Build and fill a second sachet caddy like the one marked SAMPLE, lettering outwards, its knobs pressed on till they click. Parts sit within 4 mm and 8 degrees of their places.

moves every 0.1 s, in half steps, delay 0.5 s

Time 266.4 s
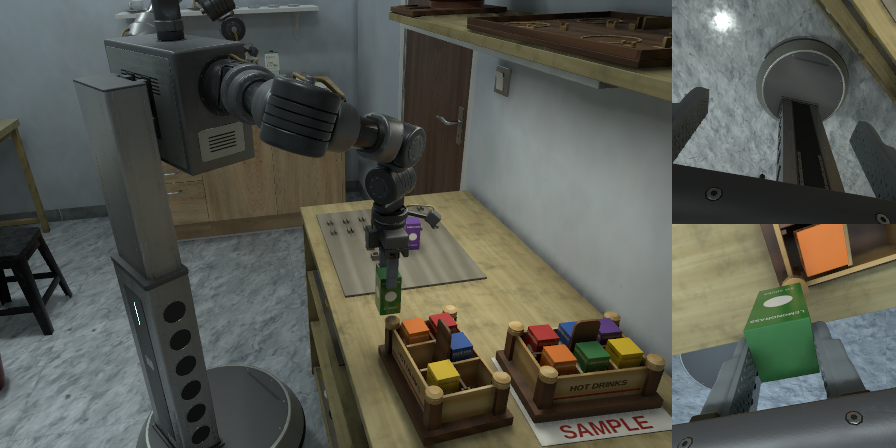C527 R518646459500600500518500402042e479549422 L417595638500600500569500428110e375499676

R515536482e518516504
R506528494
R502514501
hold
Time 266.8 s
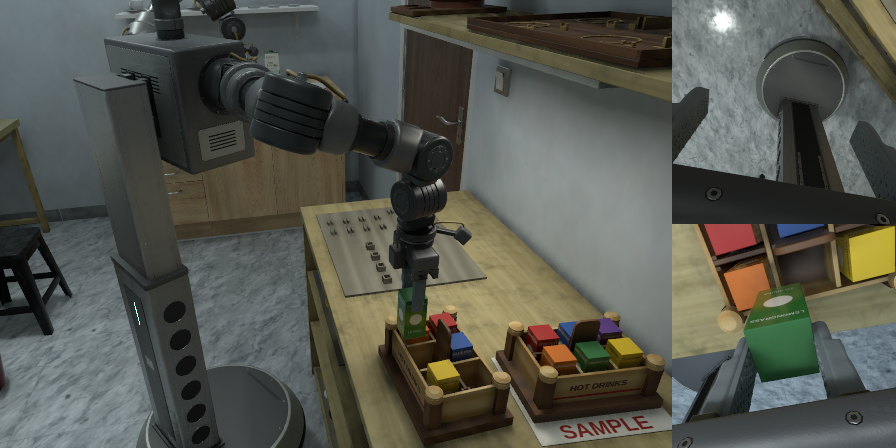C527 R529646440500600500523501403042e478548422 L418595638500600500569500428110e375499676

hold
hold
R498500499500498500500
R500500500
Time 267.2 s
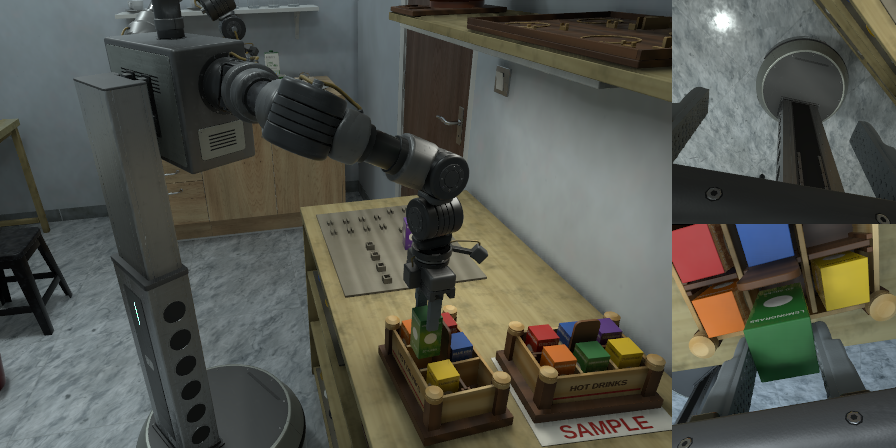C527 R534652434500600500524500403042e482551423 L418595638500600500569500428110e376498677

R508504503
R513506505
R511510504
R505512504
R499518502
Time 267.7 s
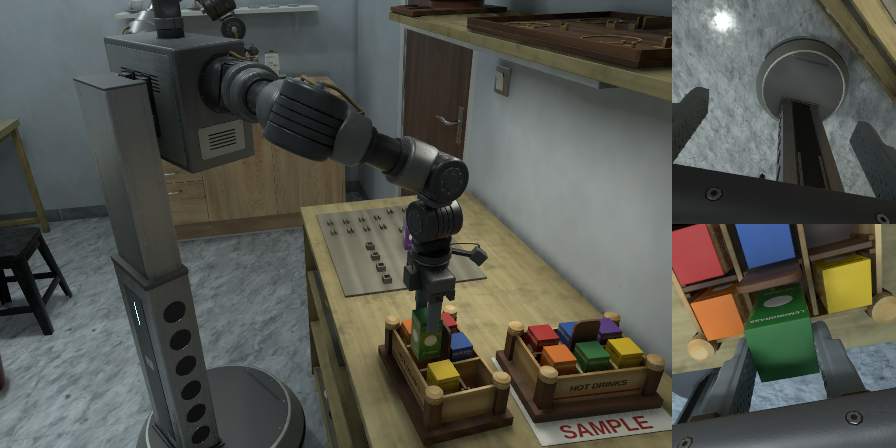C527 R534653435500600500524500403042e483551423 L418595638500600500569500428110e376498677

R498526499
R500532500
R500536500
R499540502
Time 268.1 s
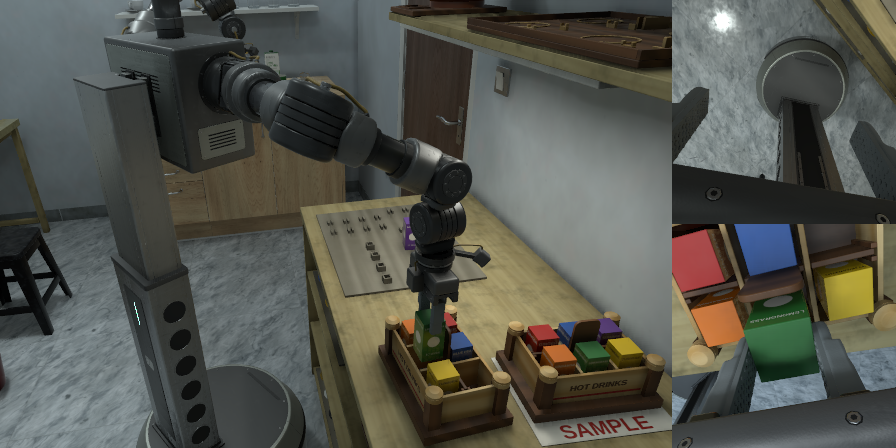C527 R535654435500600500525500403042e485552424 L418595638500600500569500428110e376498677

R500542500
R500542500e516520508
R500542500e516522508
R498532499
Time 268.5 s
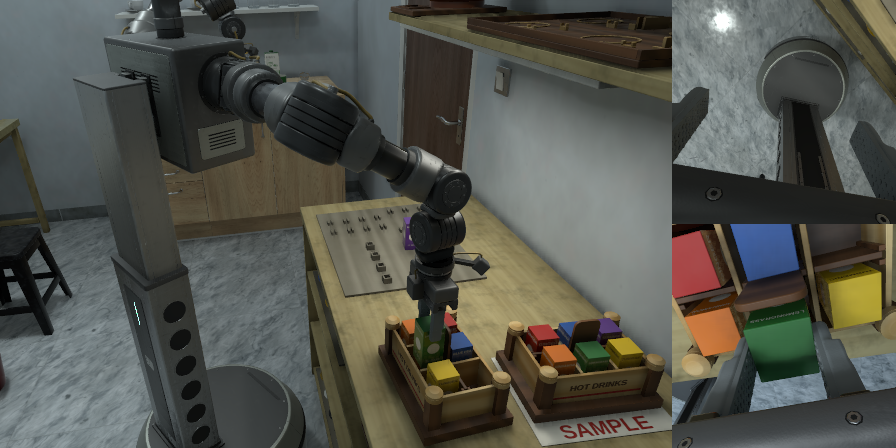C527 R535659435500600500525500403042e487553425 L418595638500600500569500428110e376498677

R500520500
R499510502
hold
hold
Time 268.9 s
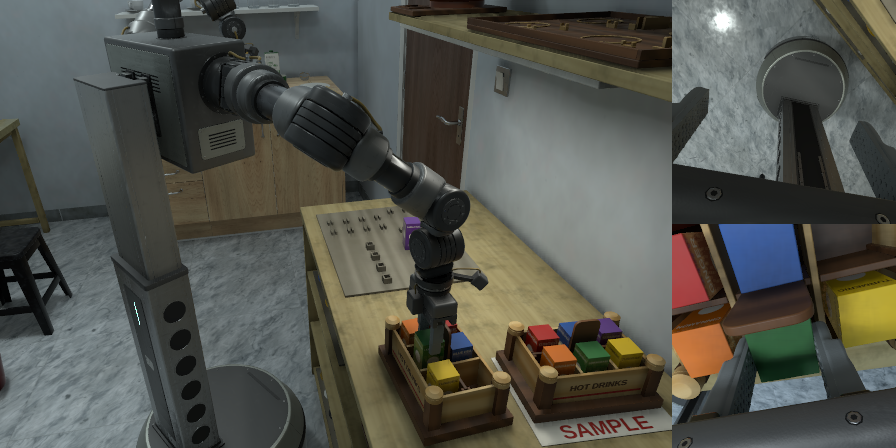C527 R536668435500600500525500403042e491557427 L418595638500600500569500428110e375499676

hold
hold
R500500500500500500511
hold
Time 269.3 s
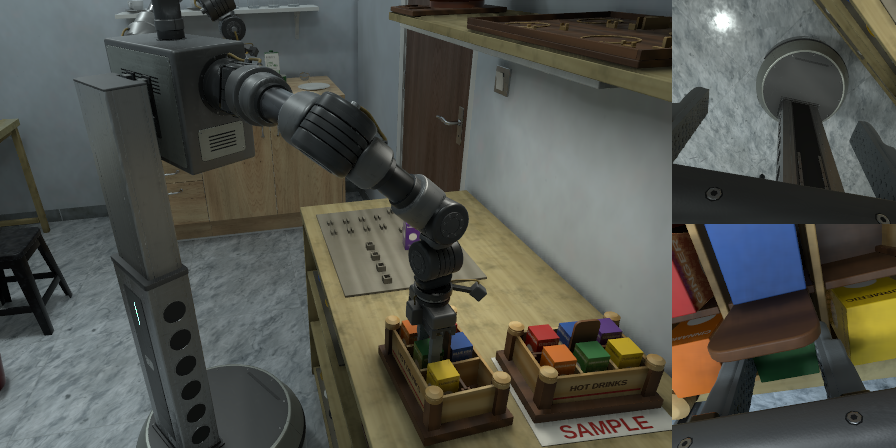C527 R536672435500600500525500403042e493558428 L418595638500600500569500428110e375499676

hold
hold
R500492500
R500478500
R498458499
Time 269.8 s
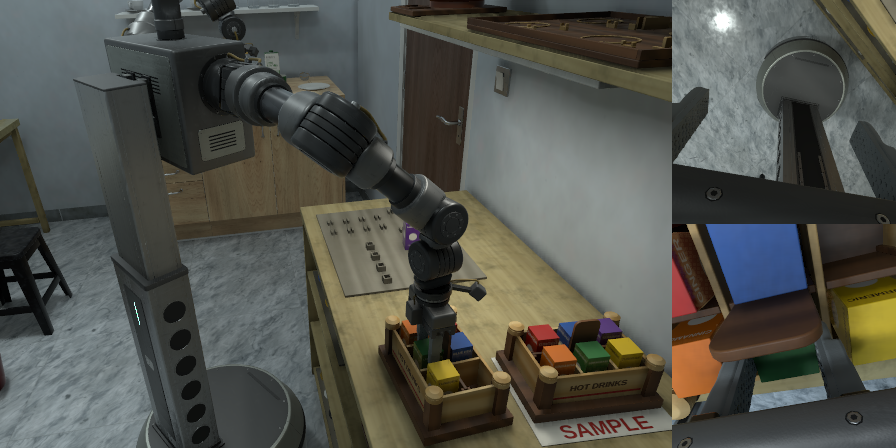C527 R535672435500600500525500403046e493558428 L418595638500600500569500428110e375499676

R498436499
R498428506
R497434516
R493456540502502501505e487492495
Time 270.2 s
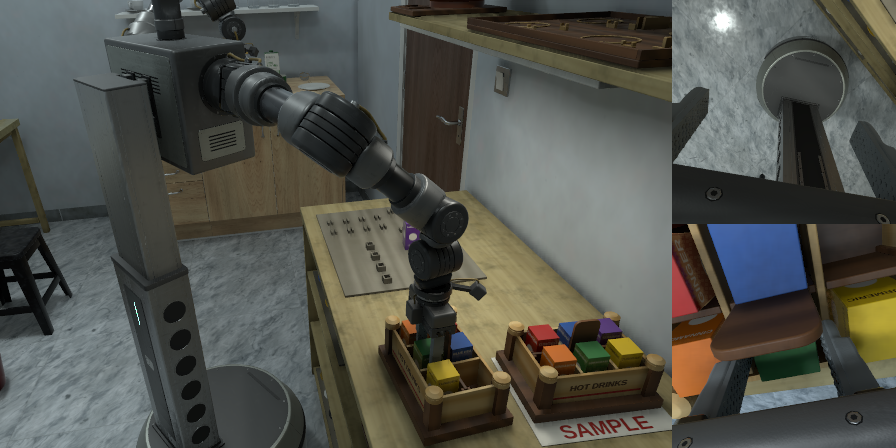C527 R536671435500600500525500403053e492558427 L418595638500600500569500428110e375499676

R489480568e500502500
R487498595500504500500e513512505
R483504611499504502500e532512513
R482506621499504502500e544514519
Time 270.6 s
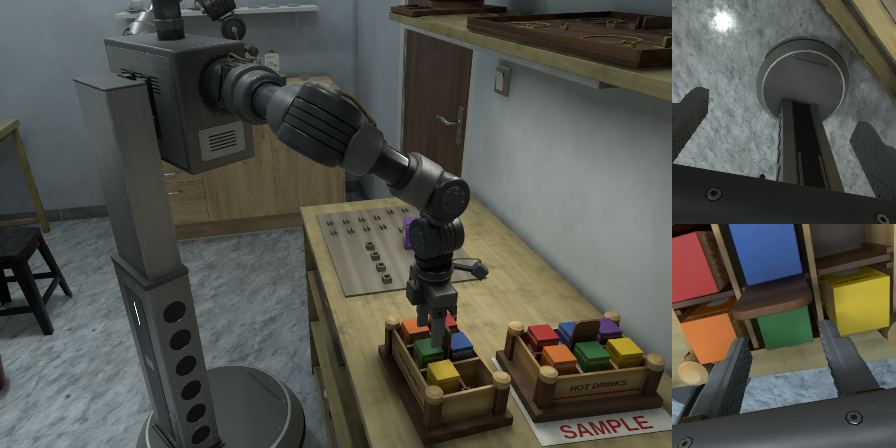C527 R535659436500600500525500403053e488554425 L418595638500600500569500428110e375499676

R481506623500504500500e552514526
R481506623500504500500e564518536
R480506622502504501500e570520543
R481506623502504501500
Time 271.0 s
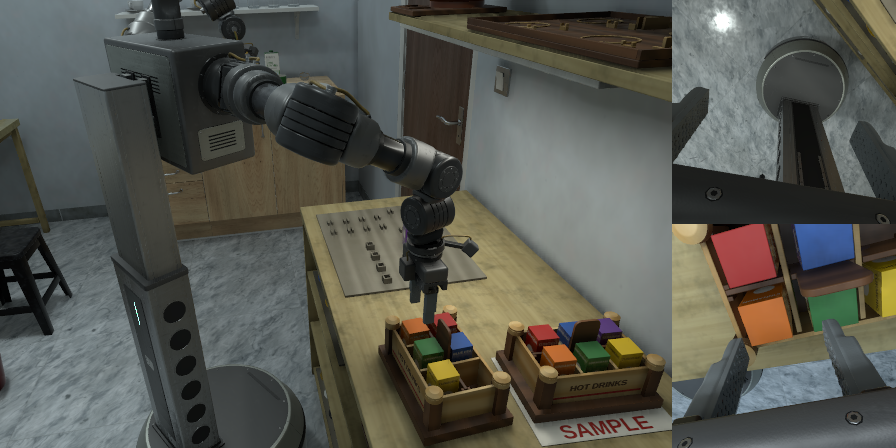C527 R533656450501600500523500403058e487553425 L418595638500600500569500428110e375499676

R481506623502504501500
R481506624500504500500
R480506622500504500500
R479506624500504500500
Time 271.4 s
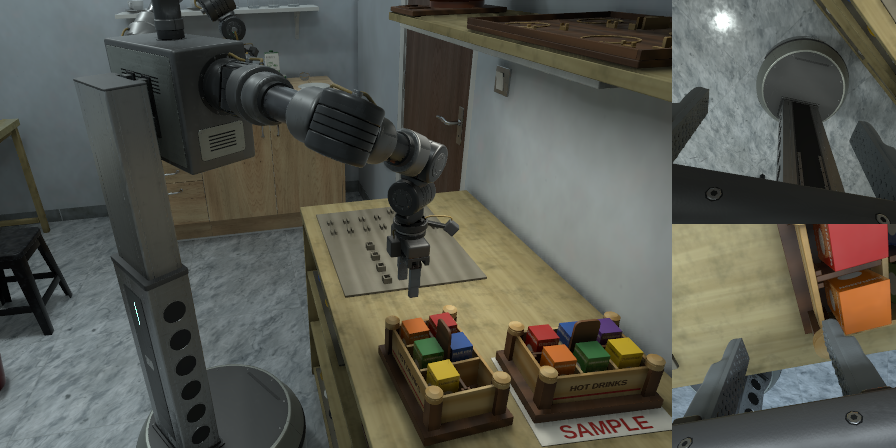C527 R529657473500600500520500402058e497556430 L418595638500600500569500428110e375499676

R480506622499506502500
R481504623
R482506621500504500500e571520626
R481506623502504501500e560516633
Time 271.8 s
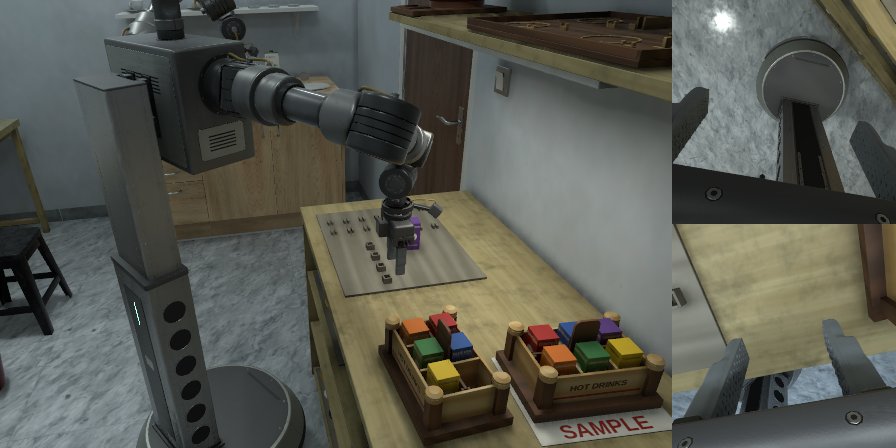C527 R525658497500600500518500402058e512560442 L418595638500600500569500428110e375499676

R481506623500504500500e553514636
R486506622500504500500e543502639
R499504622500504500500e531496637
R518504620500504500500e520496621
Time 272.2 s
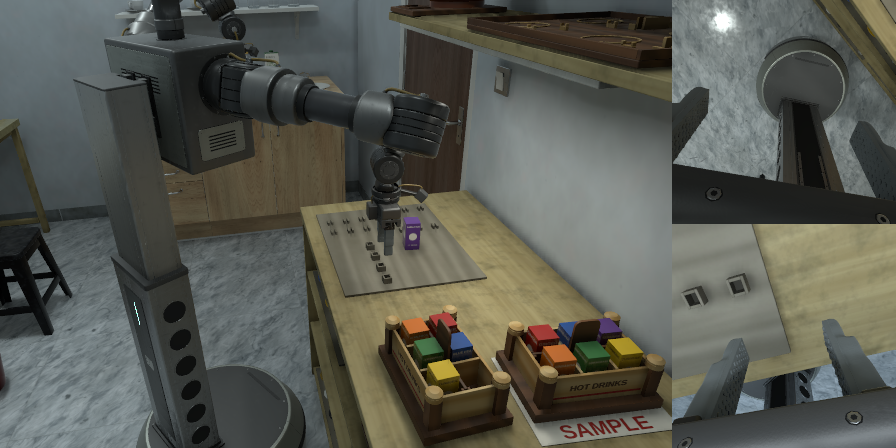C527 R521659520500600500515500401058e528566463 L418595638500600500569500428110e375499676

R537504614500504500500e511498605
R558506602500504500500
R578506588503506499500
R592504576
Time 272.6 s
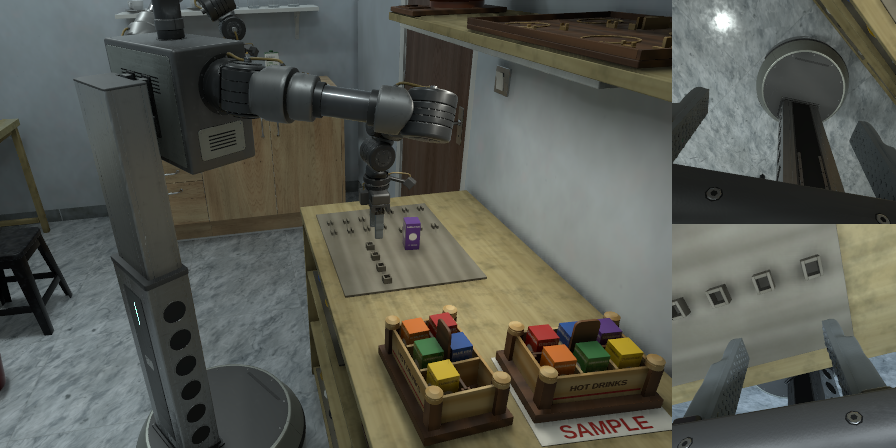C527 R518661544500600500512500401058e539569490 L418595638500600500569500428110e375499676

R600506560501504498500
R594512547
R573522533500502500500
R546528520
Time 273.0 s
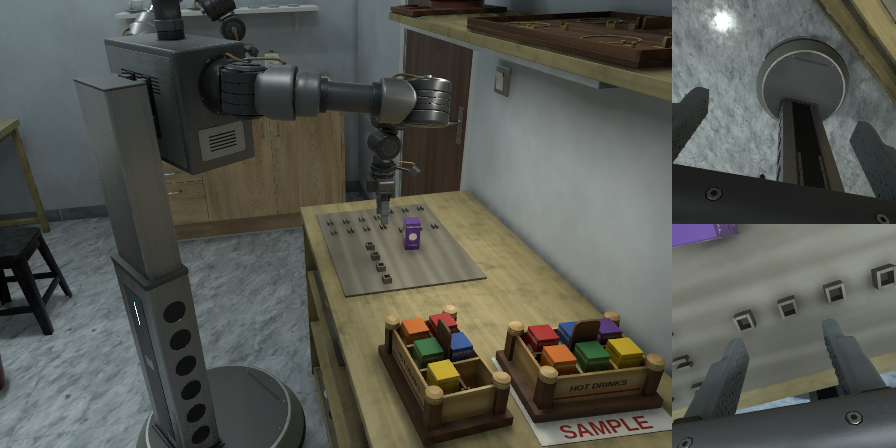C527 R526662566500600499509499400058e541568512 L418595639500600500569500428110e375499676

R523528508501502498500
R508522501
hold
hold
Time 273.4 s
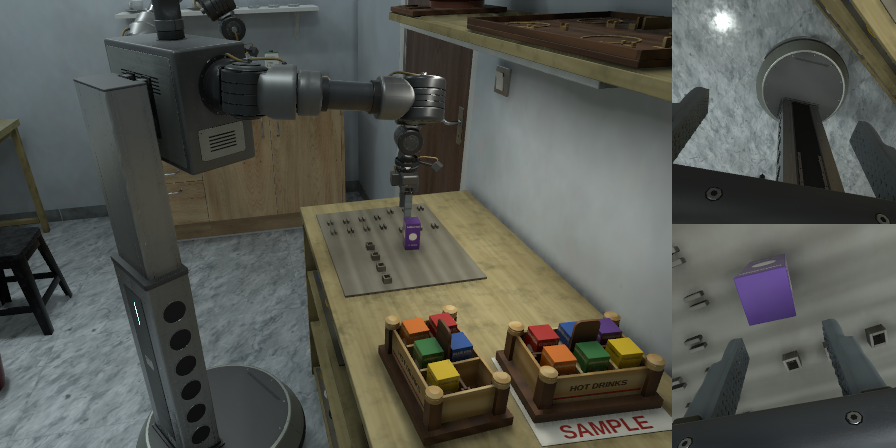C527 R544663577500600500506500400058e541568522 L418595638500600500569500428110e375499676

hold
R498510499
R498522499
R498534499
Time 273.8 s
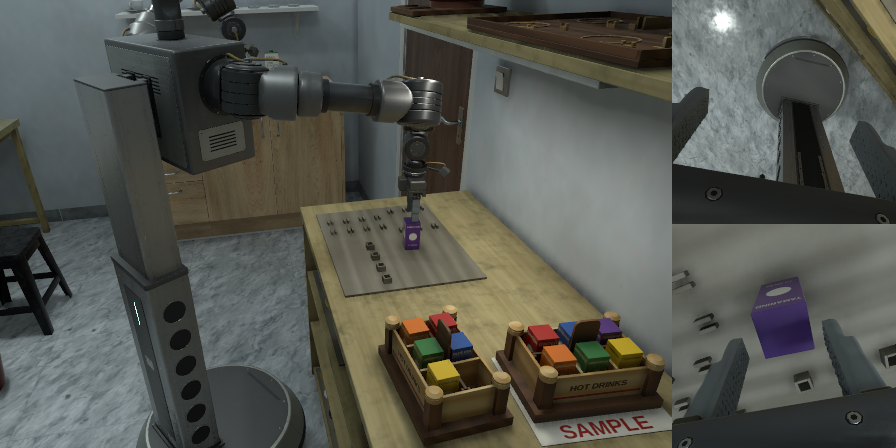C527 R548668579500600500505500400058e540572526 L418595638500600500569500428110e375499676

R498536499
R500530500
R500518500
R500508500
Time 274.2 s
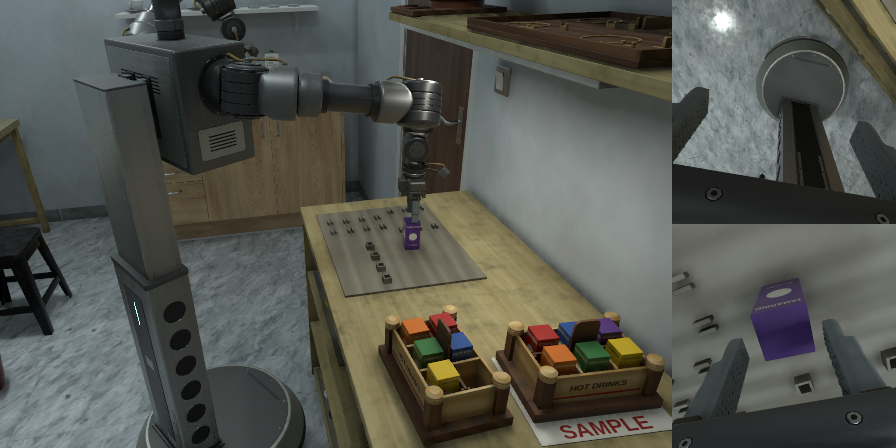C527 R548670579500600500505500400058e540572526 L418595639500600500569500428110e375499676

hold
hold
R500500500502500501460
R500500500502500501460
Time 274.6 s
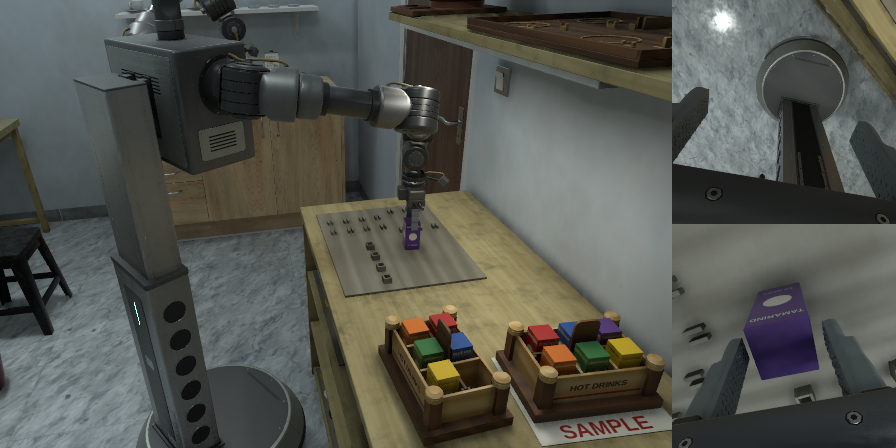C527 R548676579500600500506500400058e539576527 L418595638500600500569500428110e375499676

R500500500500500500460
R500500500500500500460
R500500500500500500490
R500500500500500500490
R500492500500500500490
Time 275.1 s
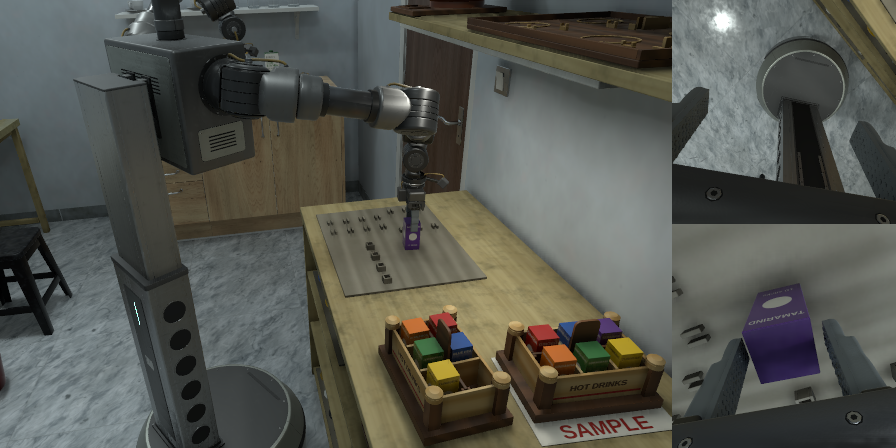C527 R548676579500600500505500400058e539577527 L418595638500600500569500428110e375499676

R500478500e503480497
R502466488
R503460472500498500500
R509464444
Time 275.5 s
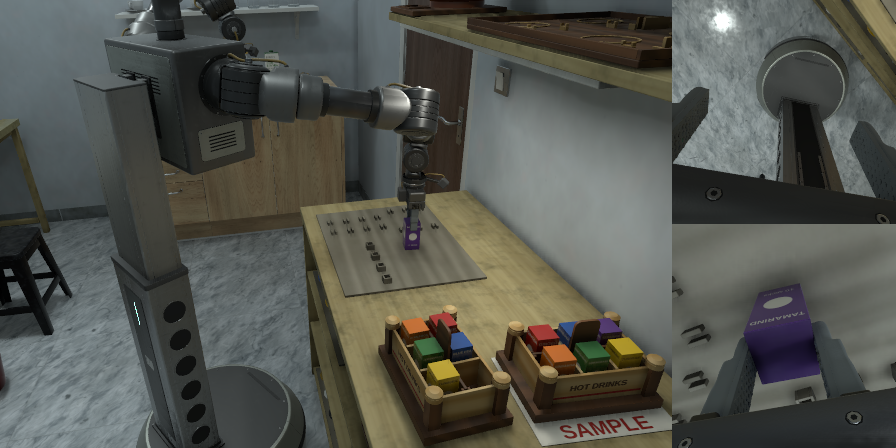C527 R548676579500600500505500400042e539577527 L418595638500600500569500428110e375499676

R516468415500496500500
R520478393
R521480383500496500500
R522480381500496500500
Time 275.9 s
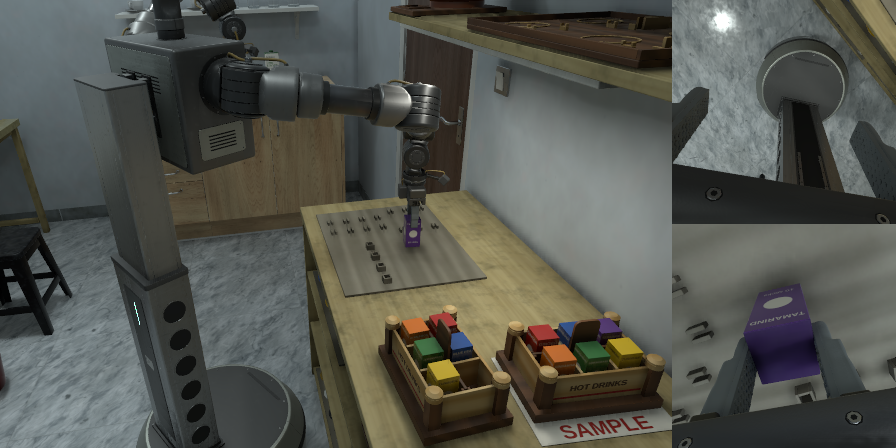C527 R548673579500600501505501400042e539574526 L418595639500600500569500428110e375499677

R522480381500496500500
R519480382499496502500
R520480380499496502500
R522478381500496500500e472478404
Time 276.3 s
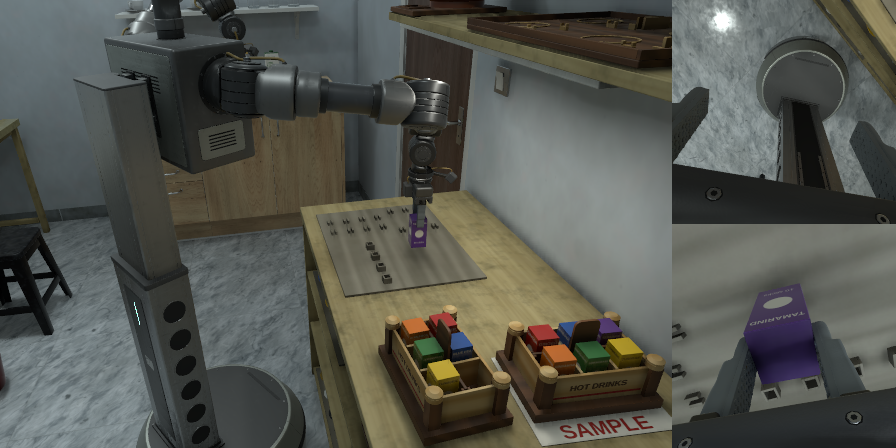C527 R551667564500600501507500400042e541569511 L418595639500600500569500428110e375499677

R522480381498496499500
R521480383498496499500
R521480383500496500500
R521478383500496500500
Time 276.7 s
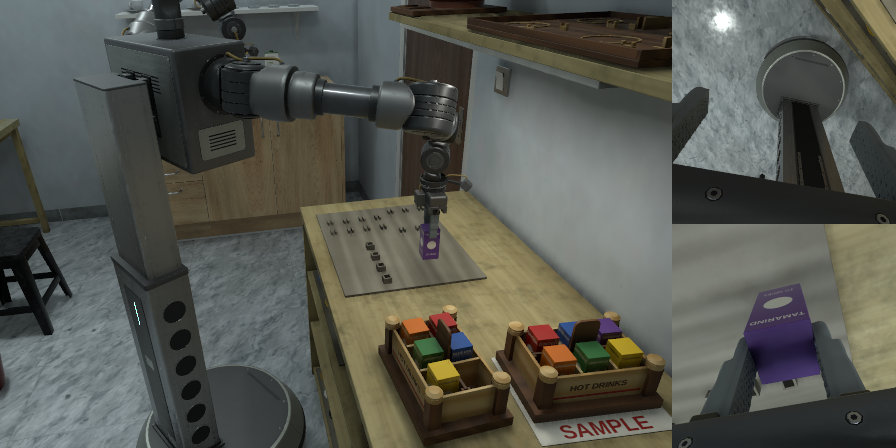C527 R555663541500600501510501401042e539566490 L418595638500600500569500428110e375499677

R522480381500496500500
R522480381500496500500
R522480381500496500500
R520480380498496499500
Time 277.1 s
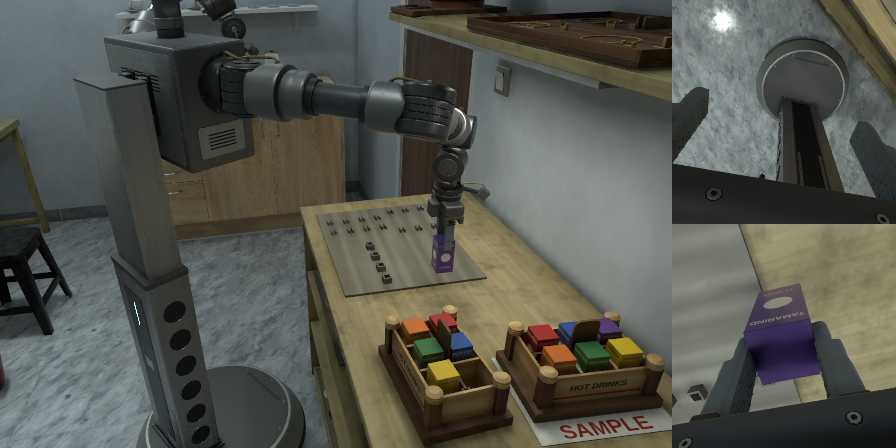C527 R560660518500600500513500401042e533562471 L418595638500600500569500428110e376498677

R519480382498496499500
R513480382498496499500
R505478381500496500500e460504461
R493478379500496500500e457506458
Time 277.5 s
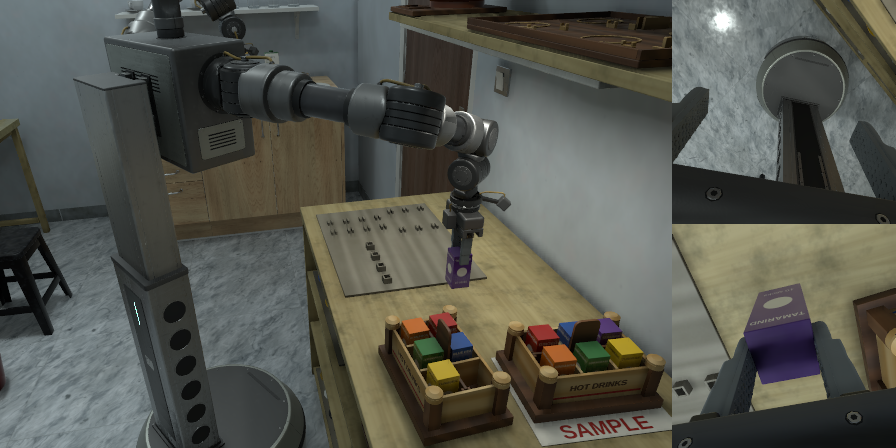C527 R564656495500600501516501401042e525561457 L418595638500600500569500428110e376498677

R483480382500496500500e457508460
R473480381498496499500e453500459
R463484384498496499500e451490458
R456486388498496499500e450476460
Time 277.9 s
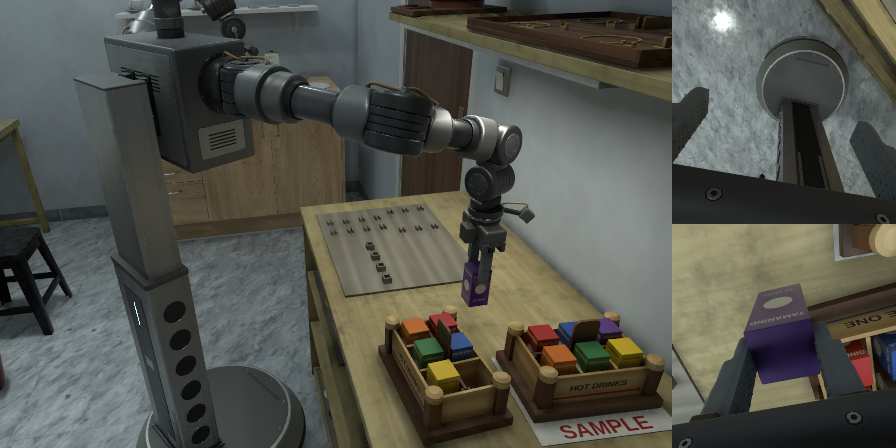C527 R568652472500600500519501402042e518560448 L418595638500600500569500428110e376498677

R450490392e453466465 Le500500500
R456502411500496500500e465470473
R464524433
R478536459
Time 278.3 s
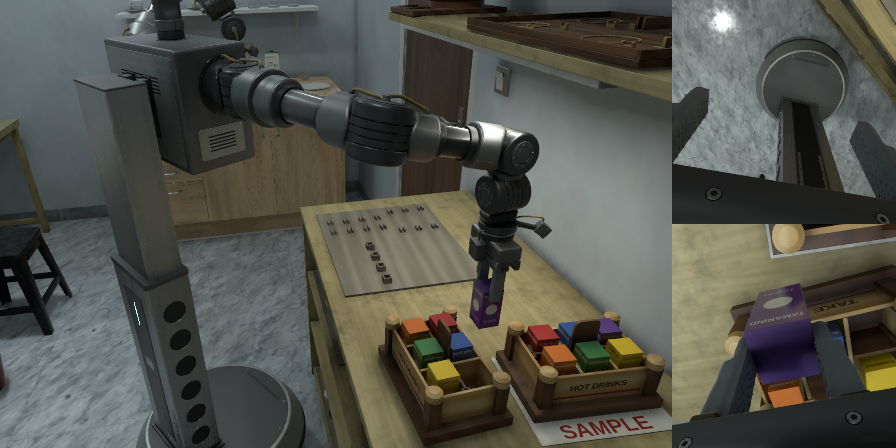C527 R566648449500600501522501402042e509561439 L418595638500600500569500428110e375499676

R491534482
R498522495
R499510502
hold
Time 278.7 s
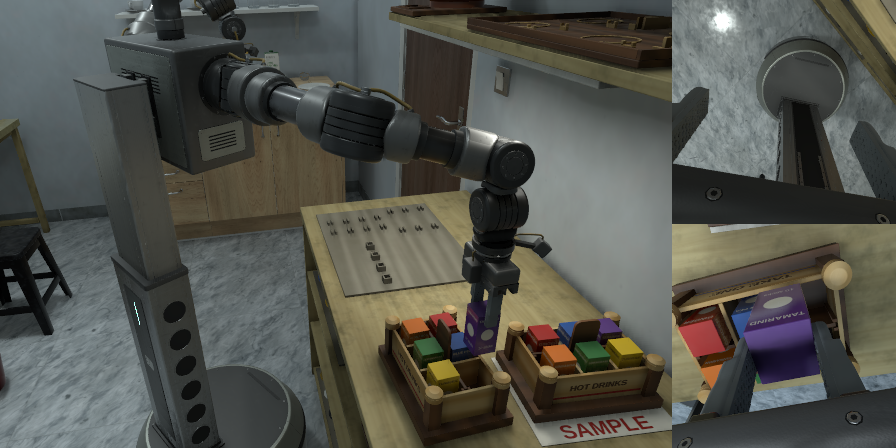C527 R557646428500600500524500403042e501556433 L418595638500600500569500428110e375499676

hold
hold
R500504500
R500510500
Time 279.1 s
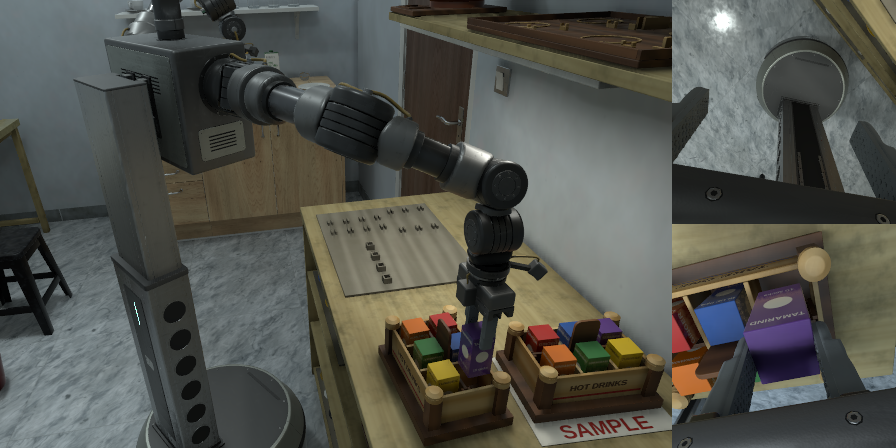C527 R555653423500600501525501403042e500556432 L418595638500600500569500428110e375499676

R499518502
R499524502
R498532499
R500538500
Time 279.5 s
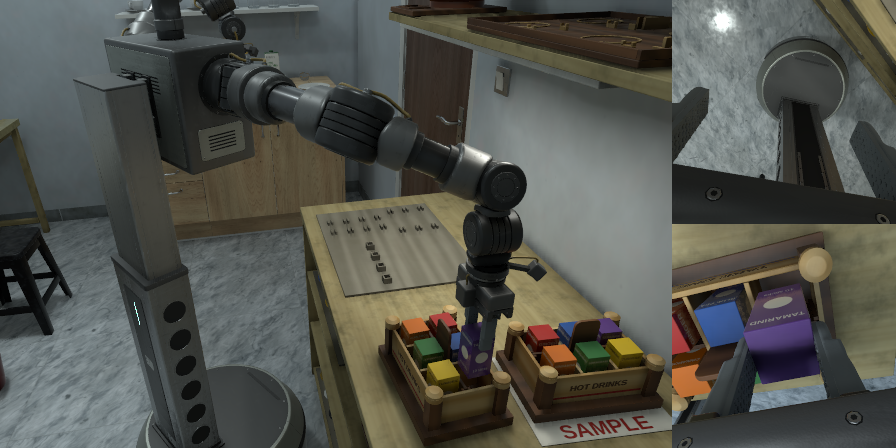C527 R555653423500600500525500403042e500556432 L418595638500600500569500428110e375499676

R500542500
R500544500
R500544500
R500542500
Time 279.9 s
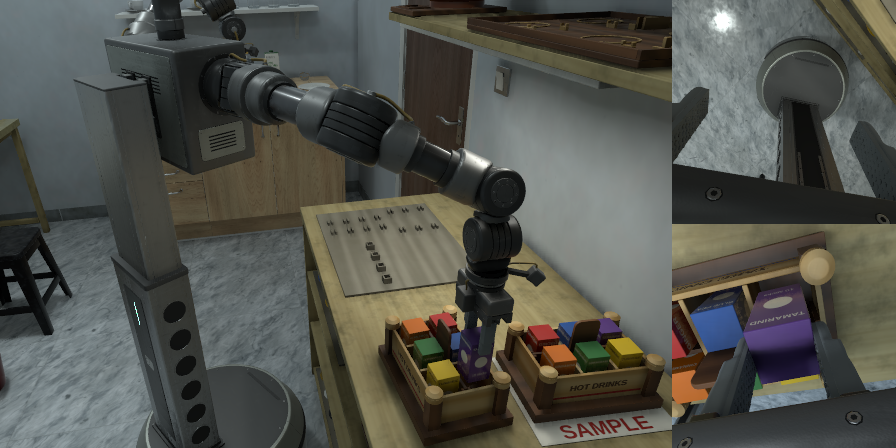C527 R555656423500600500525500403042e501557433 L418595638500600500569500428110e375499676

R498534499
R500522500
R499512502
hold
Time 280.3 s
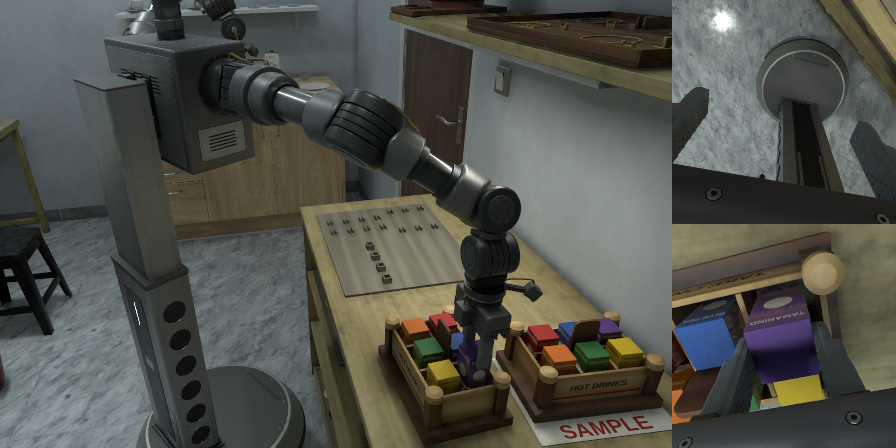C527 R555665423499600501525501403042e505559435 L418595638500600500569500428110e375499676

R498500499
hold
R498500499500500500500
hold
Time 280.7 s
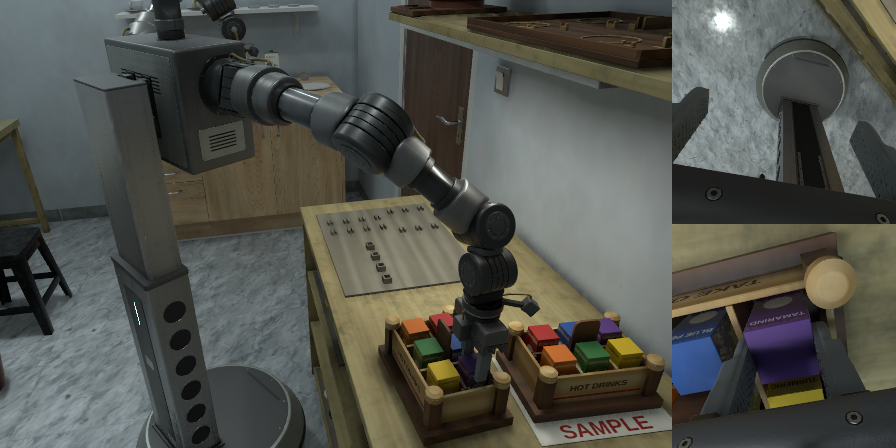C527 R555672423500600501525501403042e508561438 L418595638500600500569500428110e375499676

hold
R500500500500500500511
hold
hold
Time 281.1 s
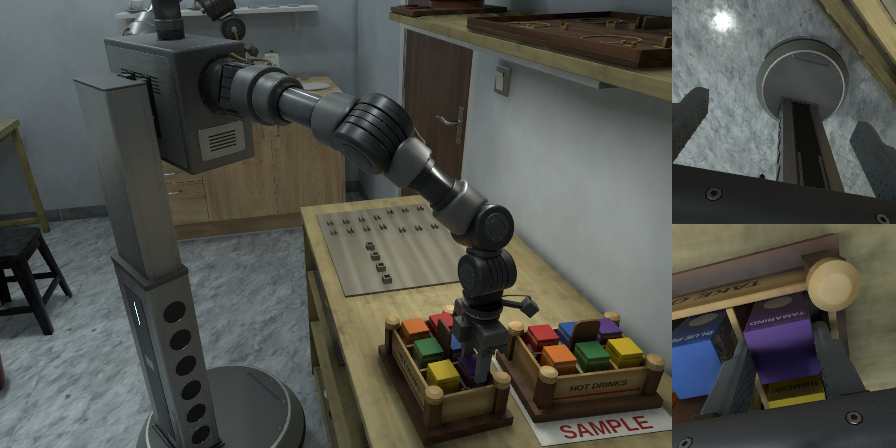C527 R555672423500600500525500403042e508562438 L418595638500600500569500428110e375499676

R500500500
R500494500
R500482500
R500464500
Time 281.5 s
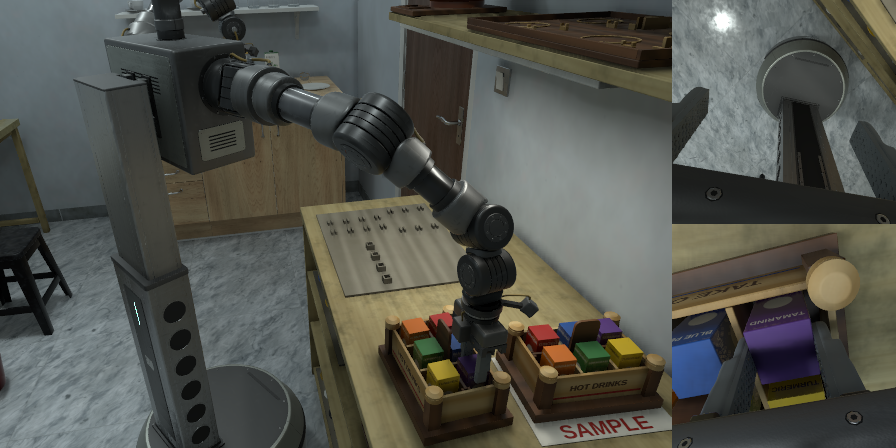C527 R555672423500600500525500403045e508562438 L418595638500600500569500428110e375499676

R500446500
R498428499
R498416499
R498410495
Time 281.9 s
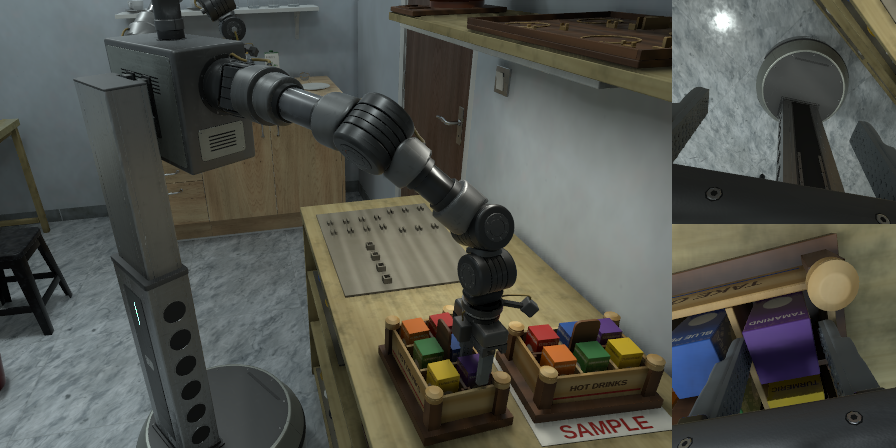C527 R555672423500600500525500403053e508561438 L418595638500600500569500428110e375499676

R496410488500502500500e470478481
R494424473500506500500e477486486
R492450455500508500500
R487474434499512502500
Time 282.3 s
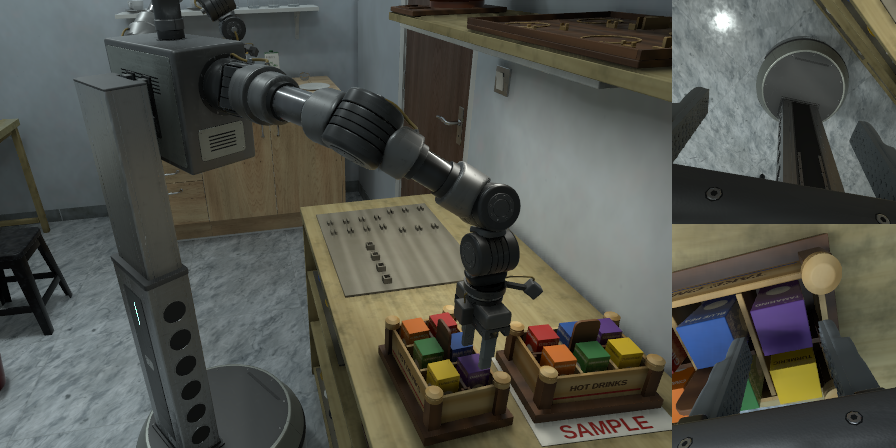C527 R555660423500600500525500403053e503558435 L418595638500600500569500428110e375499676

R483492414499514502500
R482500409500516500500
R484502416500514500500
R488500437500510500500
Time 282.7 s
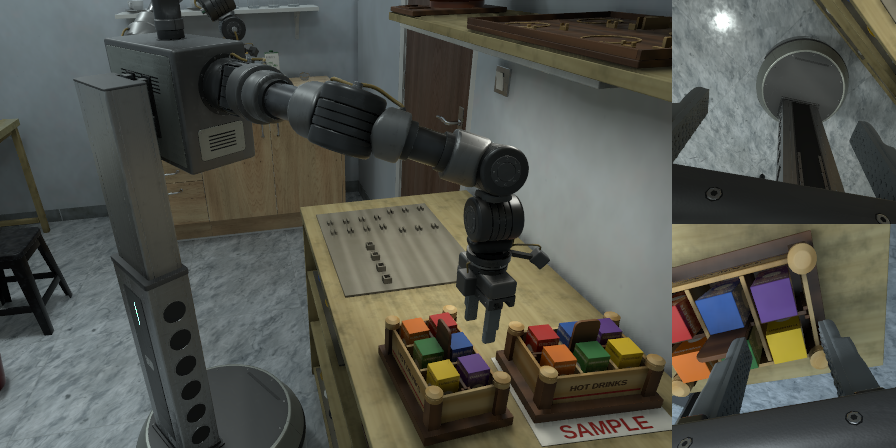C527 R554644419501600500523500403053e498554431 L418595639500600500569500428110e375499676

R493498459500506500500
R496498480
R499500491498502499500
hold
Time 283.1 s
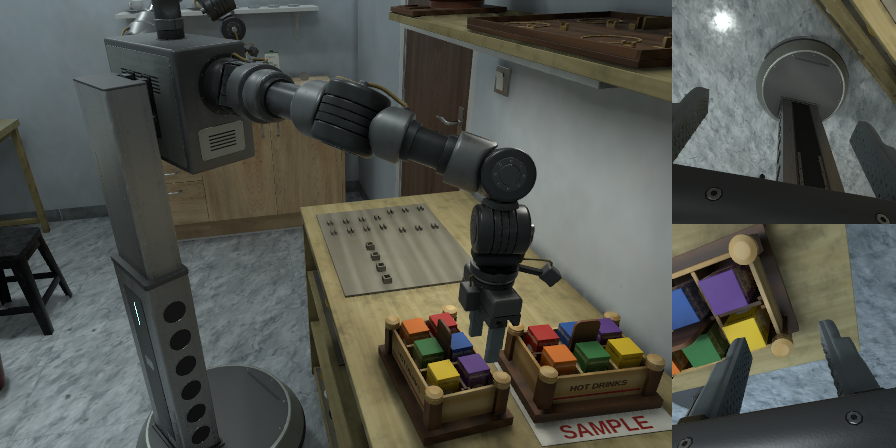C527 R551643404500600500513500401053e499553431 L418595638500600500569500428110e375499677

hold
hold
hold
hold
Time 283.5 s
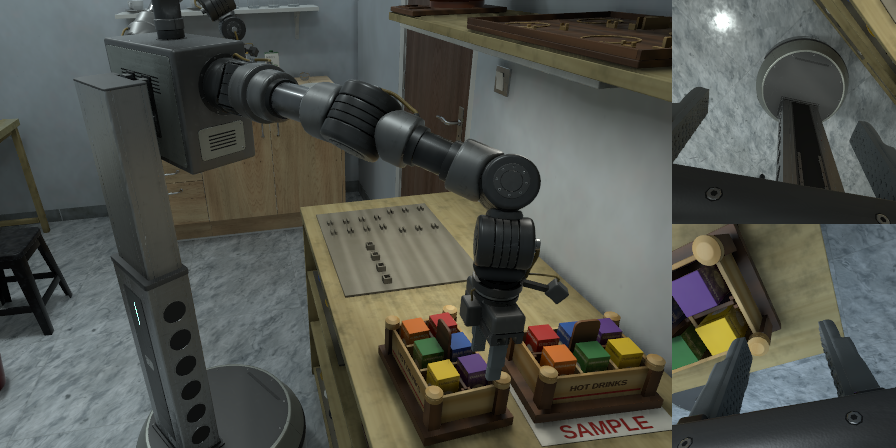C527 R550643396500600501510501400053e503555434 L418595638500600500569500428110e375499677

hold
hold
hold
hold
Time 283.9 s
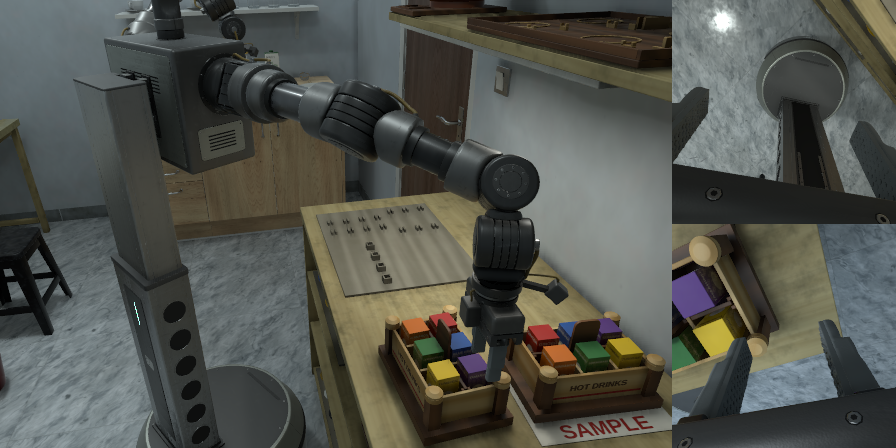C527 R550643396500600500509500400053e503555434 L418595638500600500569500428110e375499676

hold
hold
hold
hold
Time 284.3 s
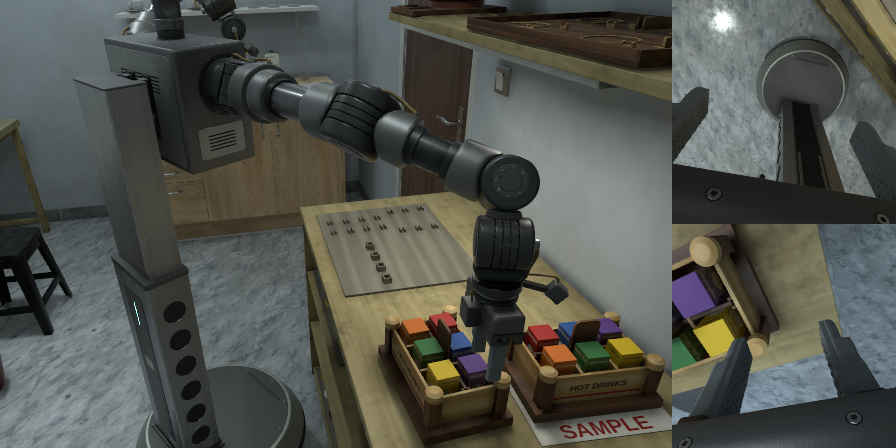C527 R550643396500600500509500400053e503555434 L418595638500600500569500428110e375499676

hold
hold
hold
hold
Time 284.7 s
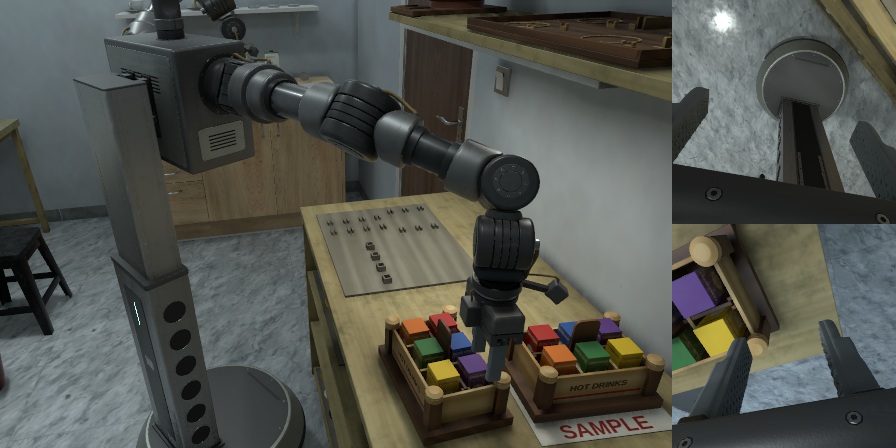C527 R550643396500600500509500400053e503555434 L418595638500600500569500428110e375499676

done
